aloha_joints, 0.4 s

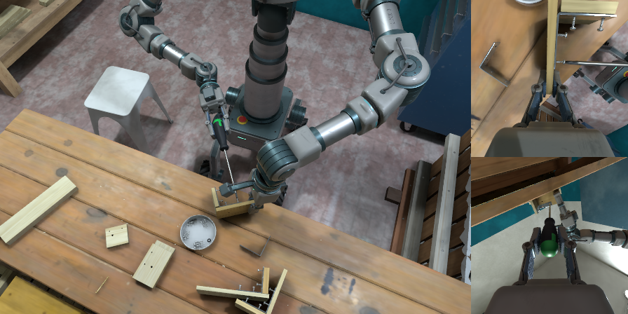R joints 26 40 -71 120 -61 -40 108, 451 -19 797, 85 53 0, -51 82 26, 30. L joints 89 27 -96 71 -90 69 -14, 628 137 777, 9 -14 -99, -84 -54 0, 8. Torso joints 272. Base. Camera 962 191 1574, -49 -16 -86, -33 94 2
[1.560, 0.476, -1.684, 1.234, -1.578, 1.208, -0.237, 0.08, 0.461, 0.694, -1.243, 2.093, -1.066, -0.695, 1.884, 0.31, 0.272, 0.000, 0.000, 0.000]

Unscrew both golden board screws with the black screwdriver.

[1.561, 0.474, -1.685, 1.245, -1.577, 1.209, -0.245, 0.00, 0.641, 0.728, -1.438, 2.079, -1.087, -0.788, 1.094, 0.00, 0.272, 0.000, 0.000, 0.000]
